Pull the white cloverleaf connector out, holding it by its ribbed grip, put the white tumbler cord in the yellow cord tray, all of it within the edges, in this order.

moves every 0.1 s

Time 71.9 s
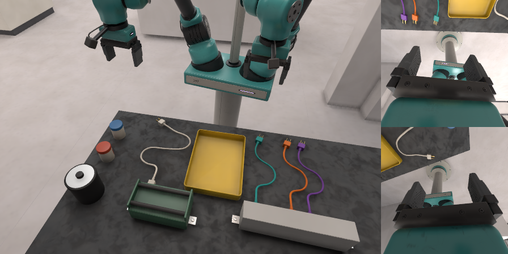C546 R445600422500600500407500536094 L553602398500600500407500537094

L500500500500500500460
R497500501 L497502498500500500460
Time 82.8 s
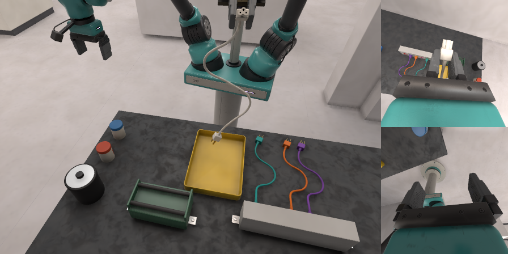C546 R417600433500600500407500536094 L523545360489547412401501513021

hold
hold
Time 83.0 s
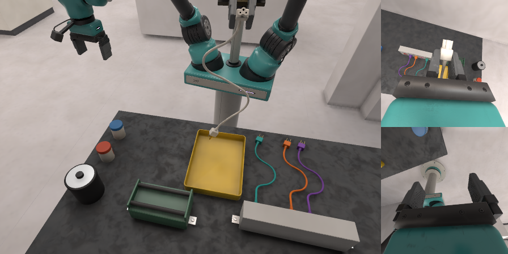C546 R417600433500600500407500536094 L523545360489547412401501513021

hold
L499506499501500500500
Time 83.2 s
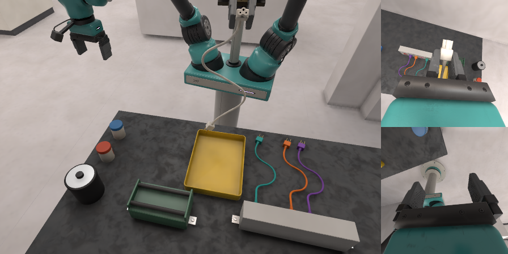C546 R417600433500600500407500536094 L523545360489547412401501513021

L498514498502500500500
L497527496504500500500
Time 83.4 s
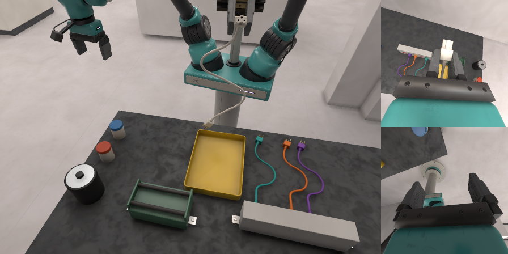C546 R417600433500600500407500536094 L523550360489549413401500513021

L496538495505500500500
L494548494506500499500
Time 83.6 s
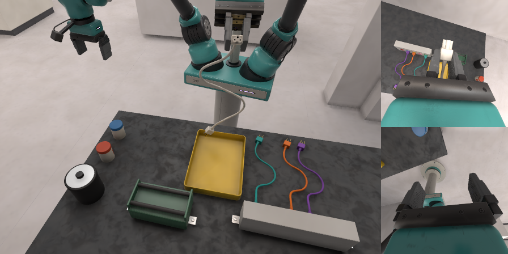C546 R417600433500600500407500536094 L522559359489552415401500513021

L494551494506500499500
L493553493507500499500
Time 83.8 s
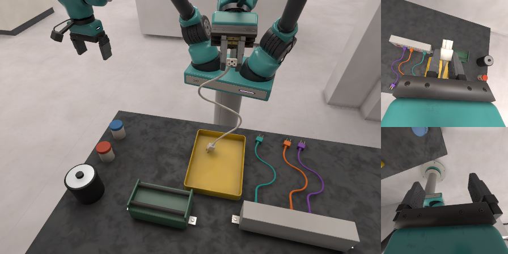C546 R417600433500600500407500536094 L520570357489556418401500513021

L492551492507500499500
L489551490507500499500
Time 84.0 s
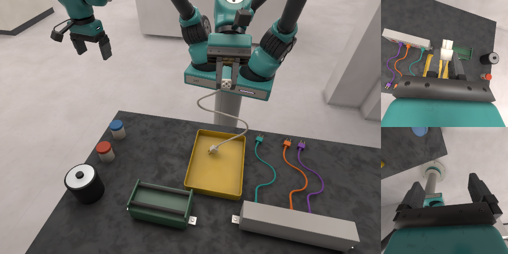C546 R417600433500600500407500536094 L518581355490560421401500513021

L489549488507499499500
L486549485506498500500
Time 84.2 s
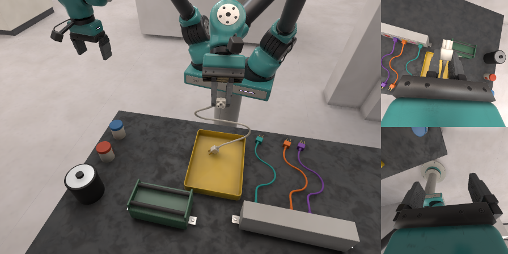C546 R417600433500600500407500536094 L515592352491565424401500512021

L484545483504497500500
L482545480504496500500
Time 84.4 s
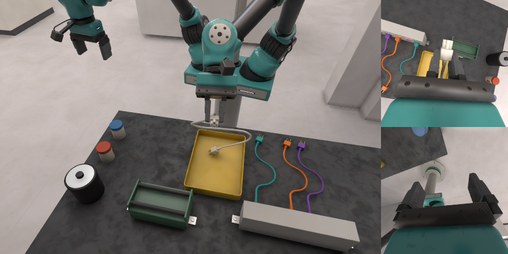C546 R417600433500600500407500536094 L512602348493567426400500510021

L480543479504495500500
L479543478504495499500
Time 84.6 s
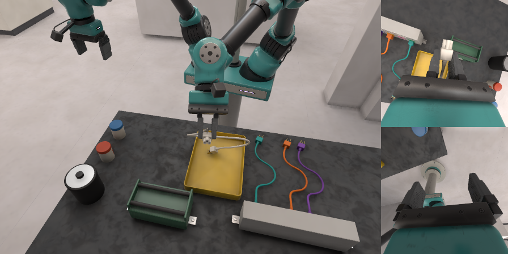C546 R417600433500600500407500536094 L507612343496569428400500506021

L482542479504495499500
L492542485505496500500
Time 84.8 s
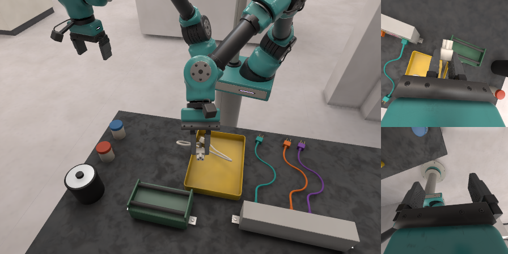C546 R417600433500600500407500536094 L504621339499572430400500502021

L503541493506496501500
L513538501507496500500
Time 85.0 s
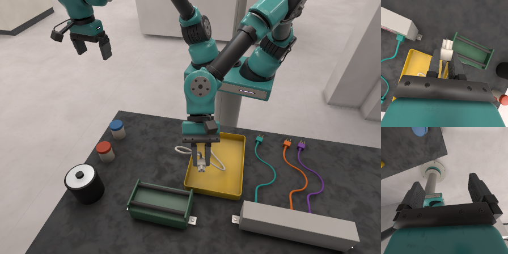C546 R417600433500600500407500536094 L505630338500575434400500499021

L518534507507497500500
L523531509507498500500
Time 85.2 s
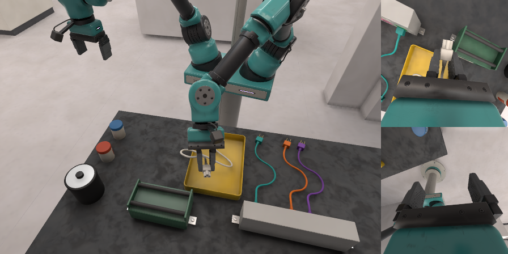C546 R417600433500600500407500536094 L510637340502578438400500497021

L524530510508498500500
L524530510508497501500
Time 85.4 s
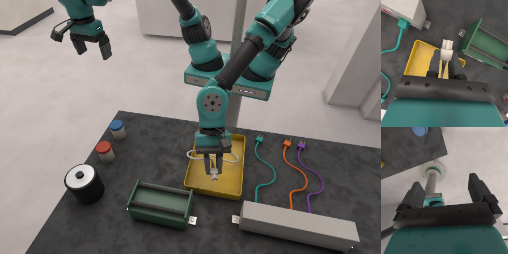C546 R417600433500600500407500536094 L515644342502582443400500495021

L524530510508497501500
L523529510507497500500
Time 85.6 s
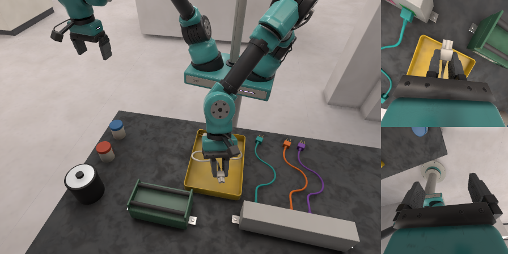C546 R417600433500600500407500536094 L520651344503585447400499493021

L522528510507497500500
L517521508505498500500
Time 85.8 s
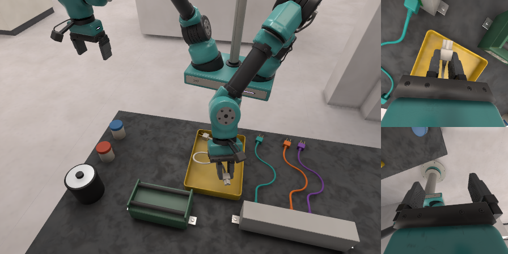C546 R417600433500600500407500536094 L525656346504587451400500491021

L512514505504499500500
L505507503
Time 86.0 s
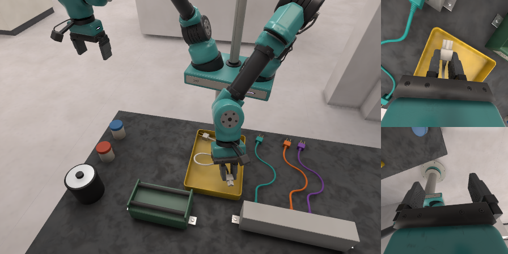C546 R417600433500600500407500536094 L527659347504588454400500491021

hold
L500500500
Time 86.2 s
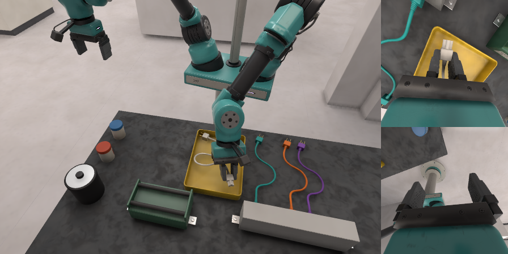C546 R417600433500600500407500536094 L527659347504588454400500491021

hold
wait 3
L499504500
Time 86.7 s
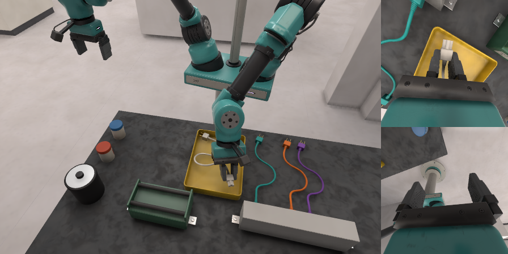C546 R417600433500600500407500536094 L527659347504588454400500490021

L498509500501500500500
L498513500503500500500
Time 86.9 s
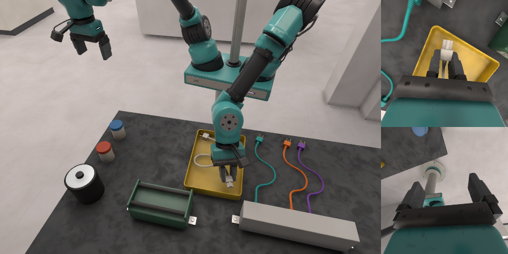C546 R417600433500600500407500536094 L526662347504589455400500490021

L498514500503500500500
L498513500502500500500
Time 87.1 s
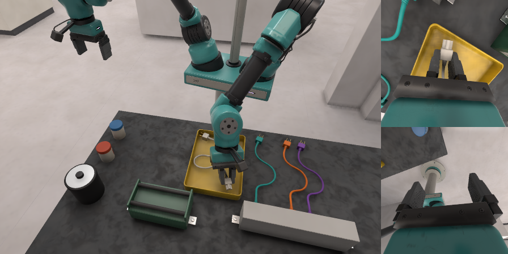C546 R417600433500600500407500536094 L526665347504590457400500490021

L498511500502500500500
L499507500
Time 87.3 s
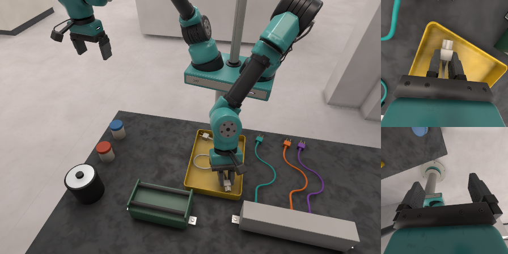C546 R417600433500600500407500536094 L525667347504591458400500490021

hold
hold
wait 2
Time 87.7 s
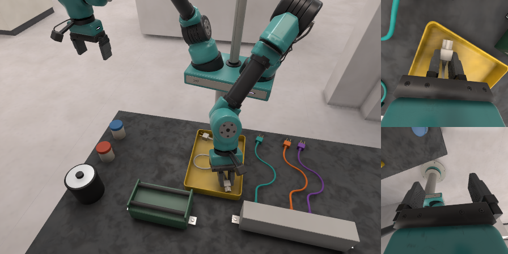C546 R417600433500600500407500536094 L525667347504591458400500490021

L500500500500500500517
hold
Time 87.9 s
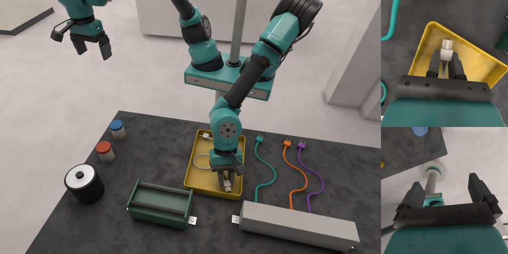C546 R417600433500600500407500536094 L525667347504591458400500490026

hold
hold
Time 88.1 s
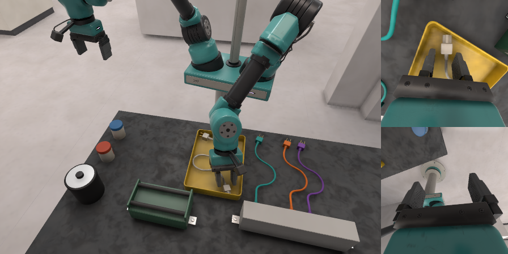C546 R417600433500600500407500536094 L525667347504591458400500490038

L500498500
L500493500
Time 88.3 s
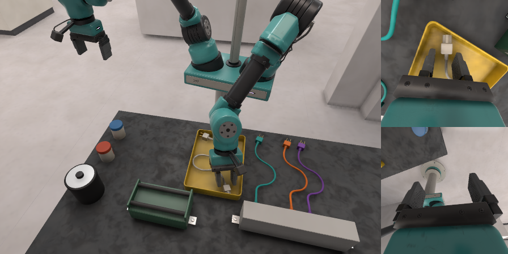C546 R417600433500600500407500536094 L525667347504591458400500490038

L500485500
L500473501
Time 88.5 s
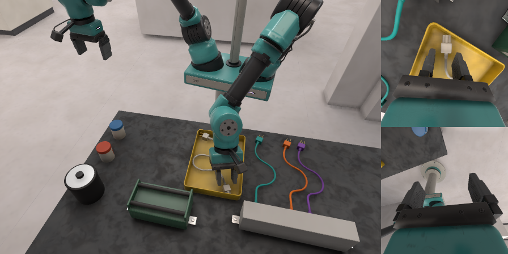C546 R417600433500600500407500536094 L525664347504591458400500490038

L499463503
L499457509
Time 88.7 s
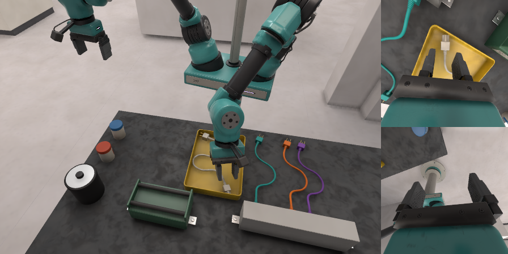C546 R417600433500600500407500536094 L525656348504591458400500490038

L498455516
L497455523
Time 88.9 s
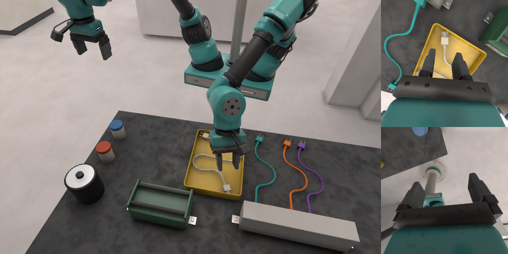C546 R417600433500600500407500536094 L525646351504591458400500490038

L497460527
L498464527
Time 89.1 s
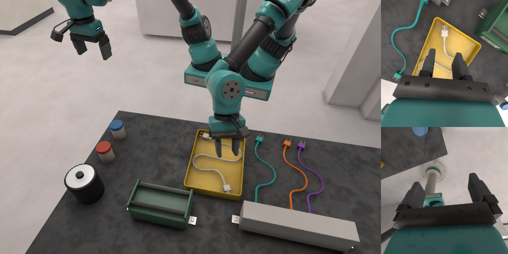C546 R417600433500600500407500536094 L524637357504590458400500490038

L498470523
L498480516
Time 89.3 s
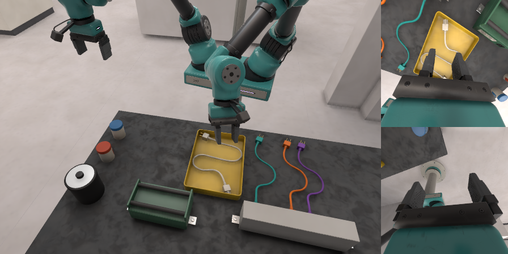C546 R417600433500600500407500536094 L524630362504590458400500490038

L499488509
L500495503
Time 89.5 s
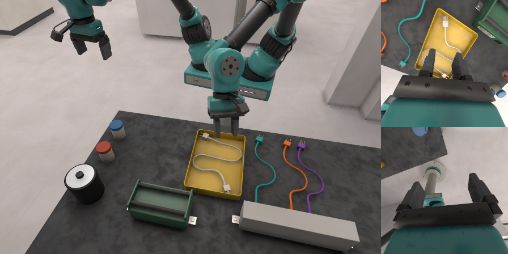C546 R417600433500600500407500536094 L524627364504591458400500490038

hold
hold
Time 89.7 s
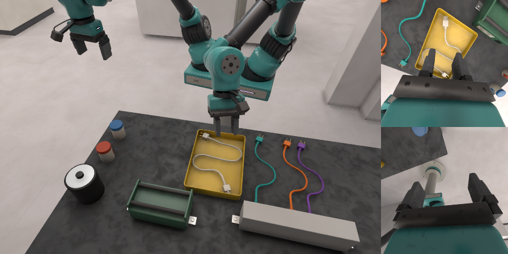C546 R417600433500600500407500536094 L524627364504591458400500490038

hold
hold
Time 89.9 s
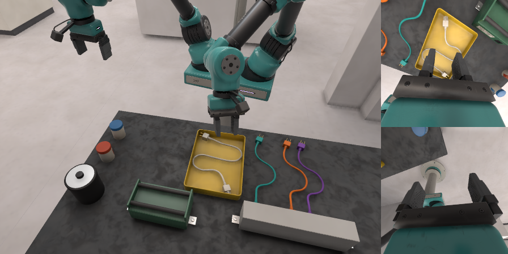C546 R417600433500600500407500536094 L524627364504591458400500490038

hold
hold
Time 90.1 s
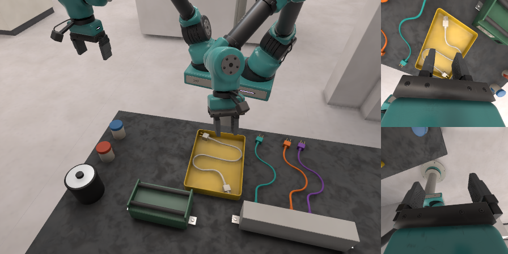C546 R417600433500600500407500536094 L524627364504591458400500490038

hold
hold
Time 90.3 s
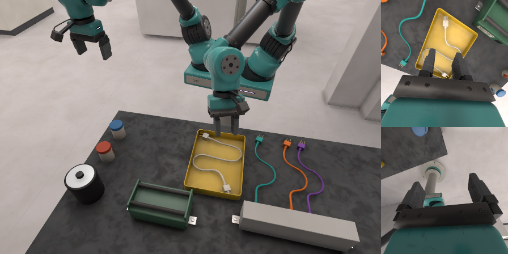C546 R417600433500600500407500536094 L524627364504591458400500490038

done
